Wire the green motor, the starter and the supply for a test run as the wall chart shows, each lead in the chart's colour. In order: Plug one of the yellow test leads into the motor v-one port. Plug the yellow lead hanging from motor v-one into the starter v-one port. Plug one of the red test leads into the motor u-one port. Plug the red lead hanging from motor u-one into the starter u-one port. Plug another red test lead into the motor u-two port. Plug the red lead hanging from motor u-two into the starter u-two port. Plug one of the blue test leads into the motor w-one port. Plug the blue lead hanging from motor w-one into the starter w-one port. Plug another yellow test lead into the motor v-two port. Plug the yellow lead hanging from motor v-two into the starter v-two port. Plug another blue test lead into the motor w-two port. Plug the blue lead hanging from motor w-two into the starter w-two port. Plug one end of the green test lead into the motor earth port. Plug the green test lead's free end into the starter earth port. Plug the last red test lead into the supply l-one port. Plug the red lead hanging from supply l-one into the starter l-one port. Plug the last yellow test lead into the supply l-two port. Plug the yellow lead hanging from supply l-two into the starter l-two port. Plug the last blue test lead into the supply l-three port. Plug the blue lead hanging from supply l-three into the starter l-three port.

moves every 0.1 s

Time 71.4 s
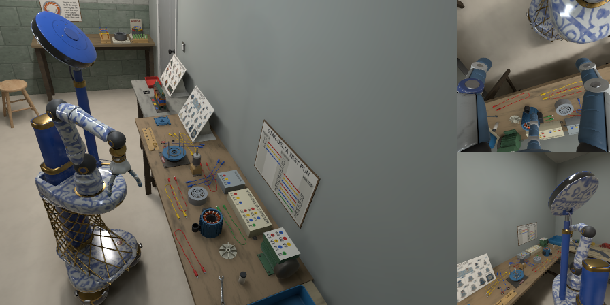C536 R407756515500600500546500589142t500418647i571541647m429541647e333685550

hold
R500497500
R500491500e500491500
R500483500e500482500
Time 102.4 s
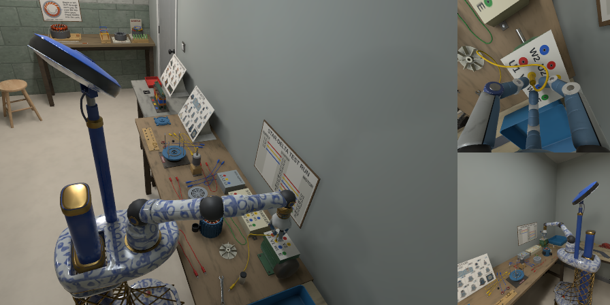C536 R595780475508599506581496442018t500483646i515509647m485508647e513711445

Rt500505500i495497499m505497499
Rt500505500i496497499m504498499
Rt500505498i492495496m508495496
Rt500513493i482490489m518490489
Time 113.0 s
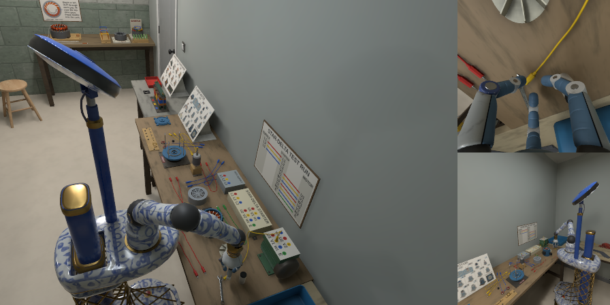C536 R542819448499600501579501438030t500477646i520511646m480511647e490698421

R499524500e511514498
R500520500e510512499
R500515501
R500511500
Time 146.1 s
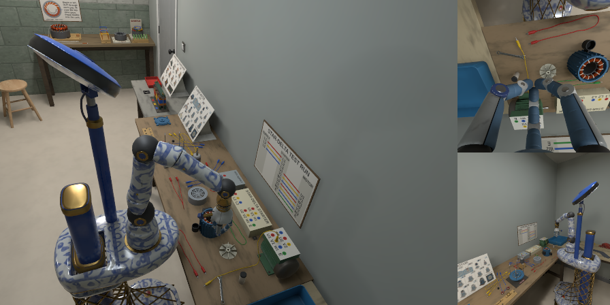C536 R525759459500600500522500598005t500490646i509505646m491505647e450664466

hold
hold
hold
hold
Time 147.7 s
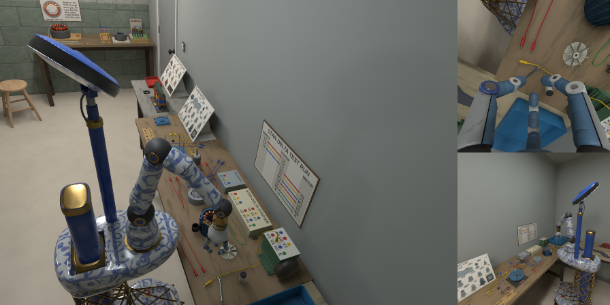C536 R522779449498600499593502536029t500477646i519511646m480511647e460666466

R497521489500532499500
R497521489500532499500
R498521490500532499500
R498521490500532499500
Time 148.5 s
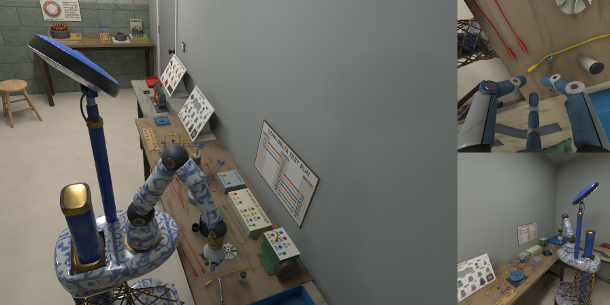C536 R520799441500600500584500446029t500477646i519511646m480511647e475671465

R498528495500525500500
R499524498500518500500
R499515500500509500500
R499505500500503499500
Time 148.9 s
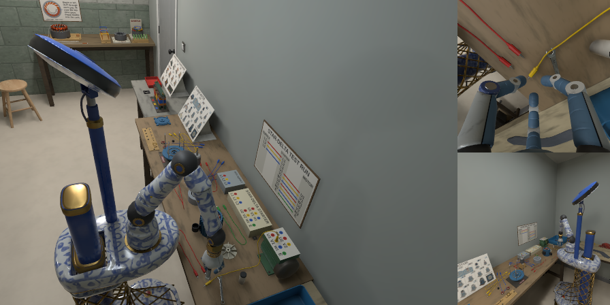C536 R520808440499600500570501429029t500477646i519511646m480511647e484676464

hold
hold
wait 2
R501499500
hold
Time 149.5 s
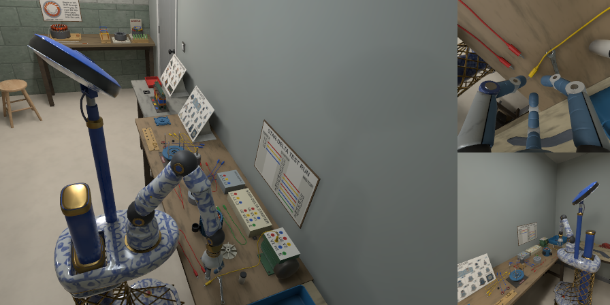C536 R520807440500600500570500429029t500477646i519511646m480511647e483676464

hold
hold
R502511499
R503522497500501501500
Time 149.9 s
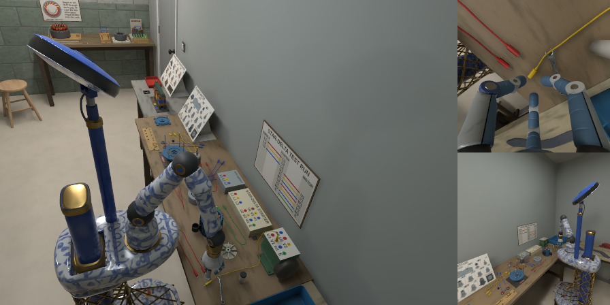C536 R520810439500600500570500428029t500477646i519511646m480511647e485677464

R504527496500502501500
R503526497499502500500
R502525499
R501524499
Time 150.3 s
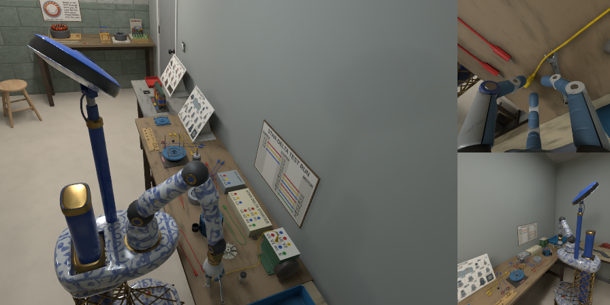C536 R522822439499600500568500427029t500477646i519511646m480511647e494684461

R500520500
R499515500
R499511500
R499510501
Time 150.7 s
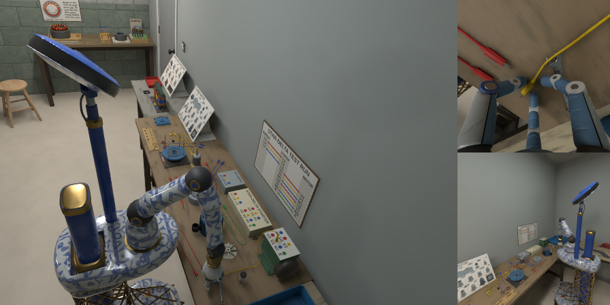C536 R522826438500600499568500427029t500478646i519511646m480511646e498687457

hold
R500510500t500504499i495497498m506497498
Rt500509497i488493495m513492495
Rt500515494i481489490m520488490
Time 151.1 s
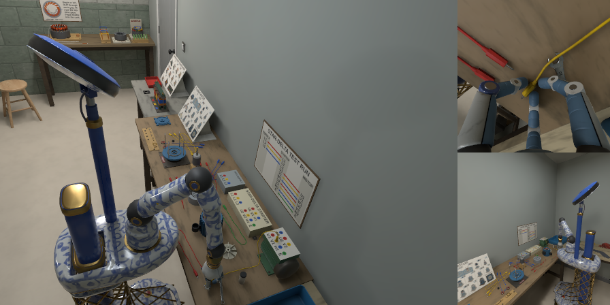C536 R521827439499600500568501427015t500482643i512507642m488507643e498688457

R501508499t500518492i479488487m521487487
R500507500t500520490i479487484m522487483
R499507501m518488485
R499507501t500518491i482488486m517488486
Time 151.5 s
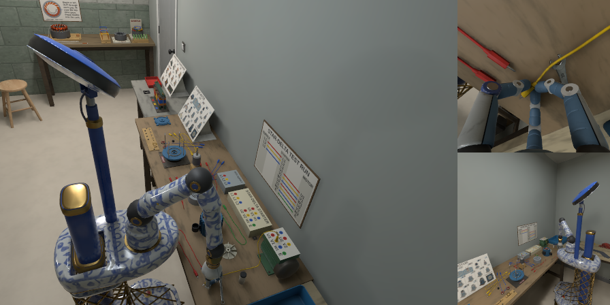C536 R521827440499600500568501427005t500486641i507507640m495507640e499688457

R500506500t500516493i483488488m516488488
Rt500515494i484488488m514488489
Rt500514494i485488488m514488489
Rt500513495i486489490m513489491
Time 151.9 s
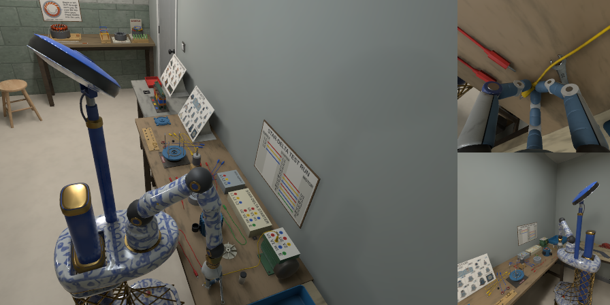C536 R521827440499600500568501427006t500487642i507507641m494507641e499688457

Rt500512496i487489491m511490492
R501505499t500514494i485488489m513488489
R501500499t500518491i480485483m519485484
R500493499t500519490i479484482m520484483
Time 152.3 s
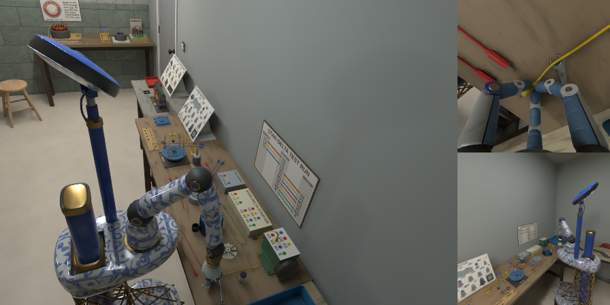C536 R521827439499600500568501427005t500486643i507507642m495507641e498688457

R500487500t500521488i478484482m520485483
R500482500t500520489i480486484m517486485
R500479500t500514493i486489490m512490491
R500478500
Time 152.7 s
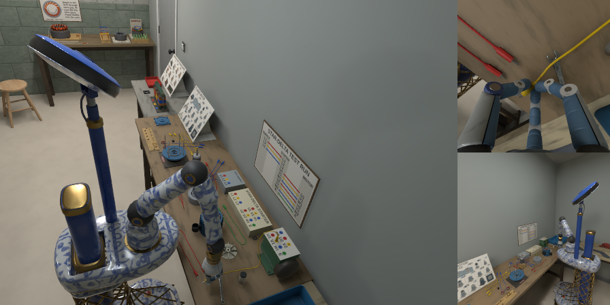C536 R521819439500600500568500427005t500486644i507507642m495506641e493683461

R500485501t500516491i484488488m514488489
R500494501t500519489i481486485m517487486
Rt500518490i482487486m516487487
Rt500516492i485489489m513489490
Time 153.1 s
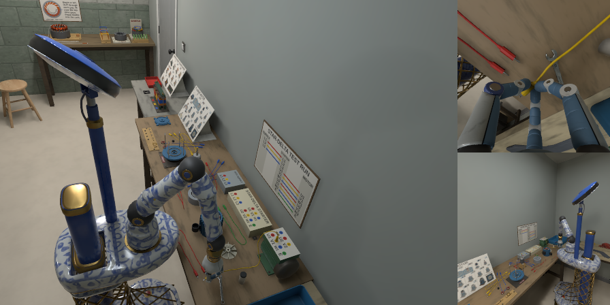C536 R521816439500600500568500427005t500486644i507506642m495506642e491681462

hold
hold
hold
R500487500499501500500
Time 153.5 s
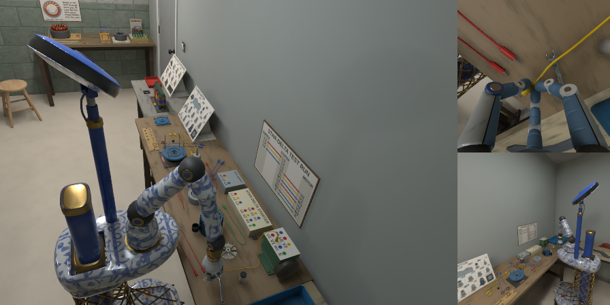C536 R521816440500600500568500427005t500486644i507507643m495506642e491681462

R502472501498502500500i485489489m512489490
R506460503496504501500m513489490
R512455505494506503500t500518490i482487486m516487487
R516451508492508505500t500521488i480486483m518486484
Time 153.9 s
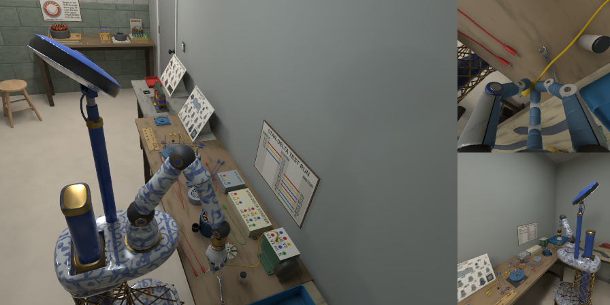C536 R524798441497600493563497423005t500486644i507507642m495506642e481674471

R518449509491509506500i479485482m519485483
R520448509491509506500
R521447510491509505500t500521488i479485483
R521449514492509503500m519485484
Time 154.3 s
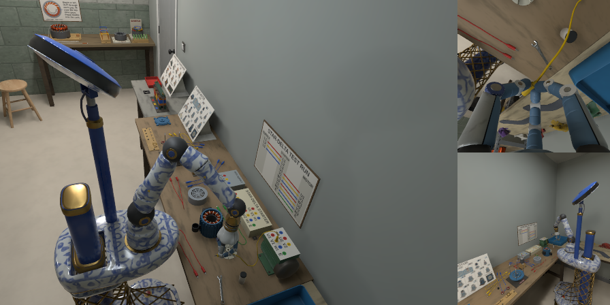C536 R532776445489598482553491416004t500486644i506507642m495507642e473672478

R521453520494509500500
R520461531499508495500
R519471541505507491500
R517481548510506486500
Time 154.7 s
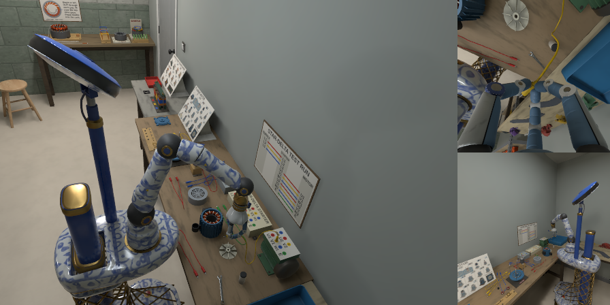C536 R540761460496599485543488410004t500487644i506507643m495507642e468670480

R515489551512504484500
R514492553514503483500
R514493554515503482500
R514493554516504482500
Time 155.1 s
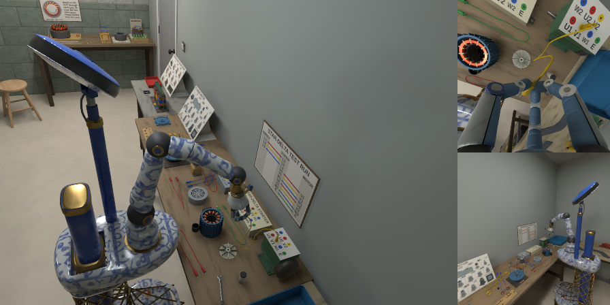C536 R547758482521598503536496407004t500487644i506507643m495507642e459667476

R514493554516503482500
R514494554516503482500
R514494554516503482500
R513495554516502483500
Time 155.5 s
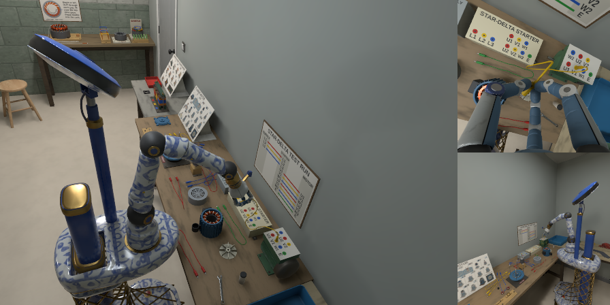C536 R554755505544587522532508406004t500487644i506507643m495507642e454665474

R513496554516503482500
R514501551513504481500
R513507546509505481500
R511516537502508482500
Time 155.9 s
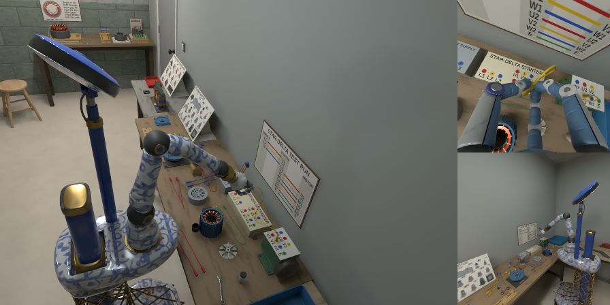C536 R560756526566569531529515405004t500487644i506507643m495507642e456666478

R508524528497510483500e523510525
R506533525493512483500e528516536
R508541518490514482500
R507545516488515482500
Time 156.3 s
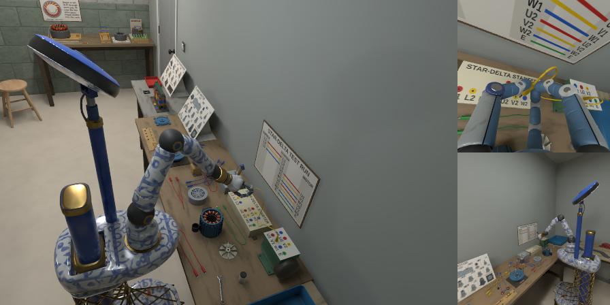C536 R564771535584553511513499401004t500487644i506506643m495507642e467673494

R507545513487515482500
R510543510488513482500
R515541507490512482500
R524539502493510483500
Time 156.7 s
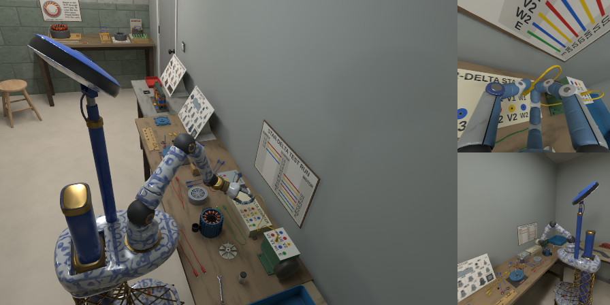C536 R570788538594532487492484402004t500487644i506506643m495507642e478693519

R531538498496508485500
R526535496498505489500
R514529496499502494500
R505517498
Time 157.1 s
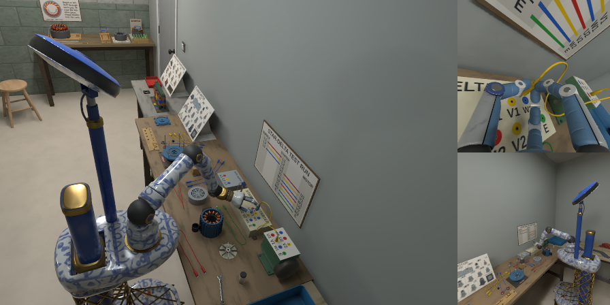C536 R579800537596519481484482403004t500487644i506506643m495507642e486715529

Rt500519489i482486485m517486485
R500501499t500514493i487489491m512489491
hold
Ri487489490
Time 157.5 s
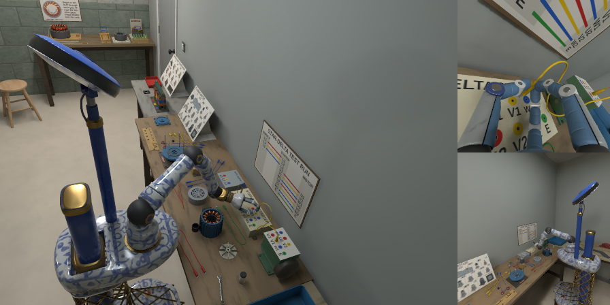C536 R579801537596519481484482403005t500486645i506506643m495506643e486716530

R500500500t500515492i486489489
R497504504497500495500t500516492m513489490
R493509508493500490500
R493510507493500491500t500518491i483488487m516488488
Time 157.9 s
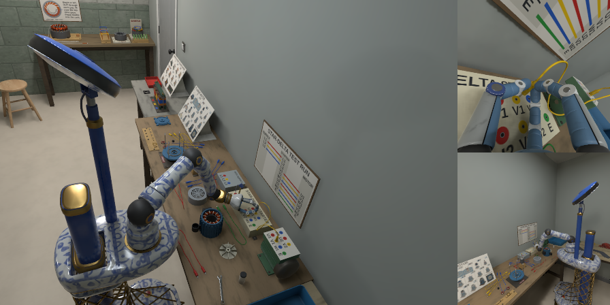C536 R577803538597511480483479404004t500486645i506506643m495506643e485722533

R497508502t500520488i480486484m518486484
R501505498t500517491i485488489m514488489
R502503498t500516492m513489490
R501502499i486489489
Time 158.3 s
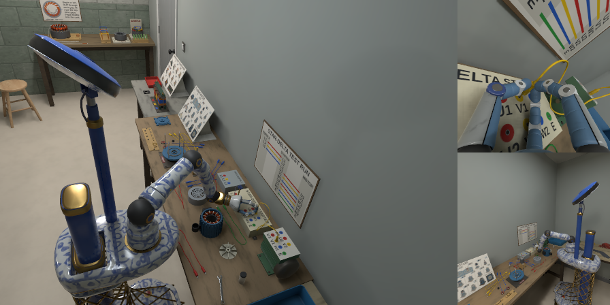C536 R577805539598507480482477404004t500487645i506507644m495507643e485726534

R501502499
R501502499m514488489
R500503499t500518490i484488487m515488488
Rt500520489i481486485m518486485
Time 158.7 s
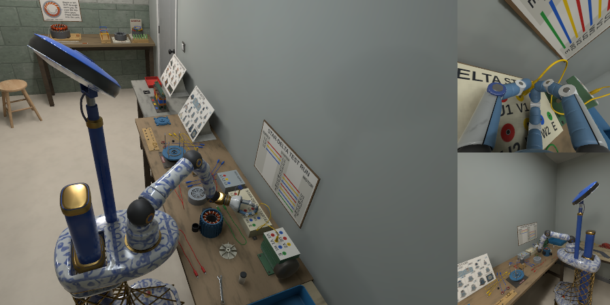C536 R577806539598508480482477404004t500487645i506507643m495507643e486726534

Rt500522487i479485482m520485482
Rt500523486i478484481m522484481
hold
Rt500524485i477483479m523483479
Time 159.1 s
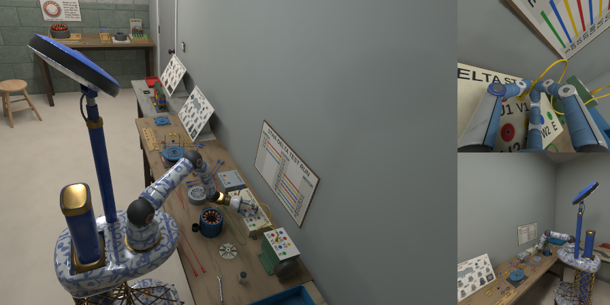C536 R577806539598508480482477404004t500487645i506507643m495507643e486726534

R500503499500499501500t500525484i475482477m524482477
R499504500501499505500
R498505500501500507500
R497505500501500508500
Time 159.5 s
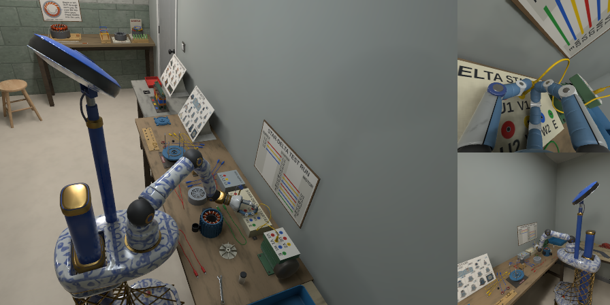C536 R577807539597515480484477404003t500488645i505507643m495507643e486724533

R498506500501500506500
R498507500501500504500
hold
hold
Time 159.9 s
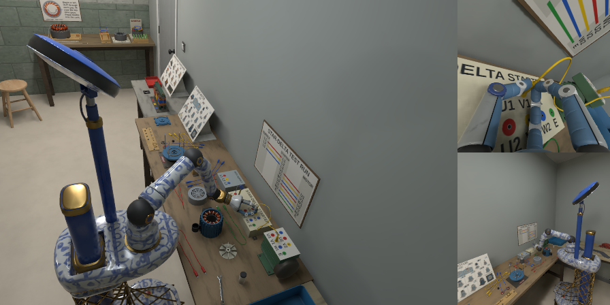C536 R577807539596519481485478404003t500488645i506507643m496507643e486721532

R499503500t500521487i478484481m521484481
R500500499500500504500t500509495i490493493m509493493
R501498499501500515500t500499500i500500501m500501500
R502496498503501527500t500499500i501500500m499501500
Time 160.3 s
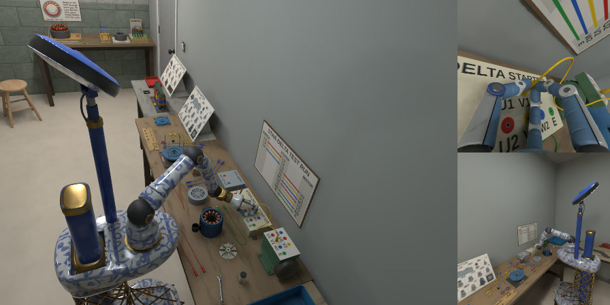C536 R577807539594528481487477404005t500487645i506507644m495507644e487717529

R503494498504500534500t500499500i501500500m499501500
R504494499505499536500t500499499i502500499m499501499
R504494500505499536500
R505493501506498535500i501500500
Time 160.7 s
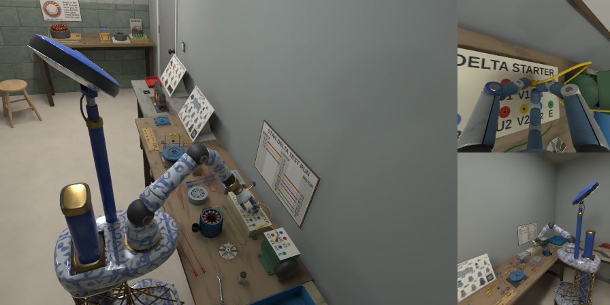C536 R577806538566574485499480402010t500484645i508509643m493508643e492701513

R505493502507498535500
R506493502507498535500
R505494502507497536500
R505494502507497534500
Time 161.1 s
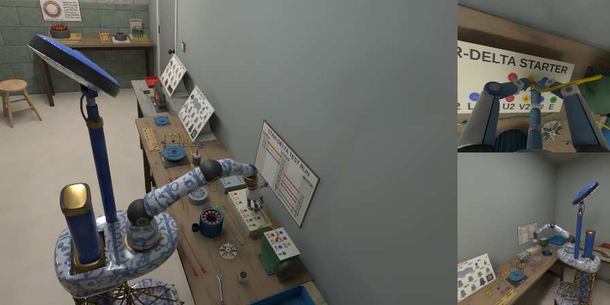C536 R578804539524597494509491401010t500484645i509509644m493509643e508706493

R503496500506498522500t500500501i502500501m497501501
Ri503500501m496501502
R499499500501500502500t500499501i504501501m495501502
R500500500500500501500t500498501i504501502m495500502
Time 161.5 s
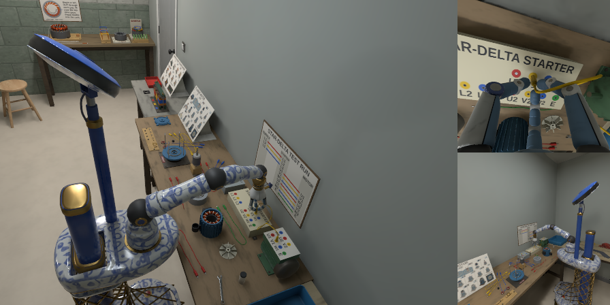C536 R578804539511599497511496401014t500484646i512509645m489509645e514714490

Ri504500502m496500502
Rm497500501
Rt500501501i501499501m499499501
Rt500504500i496498500m503497500
Rt500505500i496497500
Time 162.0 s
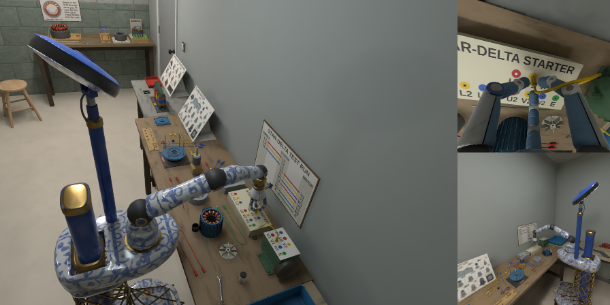C536 R578804539510599498511496401018t500483647i515508647m485509647e514714490

Rt500506500i495497500m504497500
Rt500501499i498499499m501499499
Rt500506497i491495496m508495496
Rt500506497i492495496
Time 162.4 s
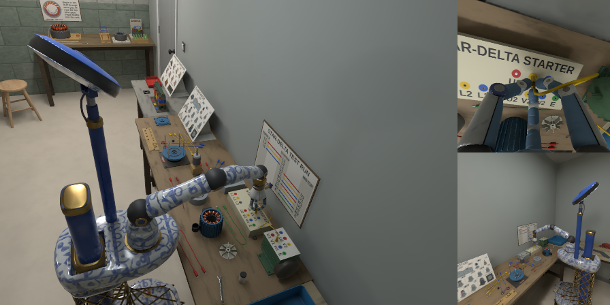C536 R578804539510599498511496401006t500489646i509506646m490505645e514714490

R500499500m506497498
R501498499
R501501499t500505498i493496496m505497498
R500505499t500506497i492495495m507497496
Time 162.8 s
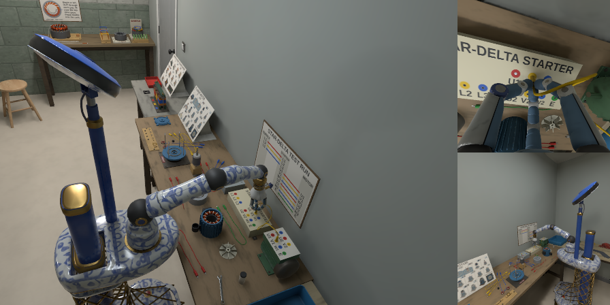C536 R579803539510599498511496401002t500490646i508505646m493504645e514714490

R500508500t500507497i491494494m507496496
R500511500t500508496i490494493m508496495
R500514500t500509496i489493493m509495495
R500516500i487493493
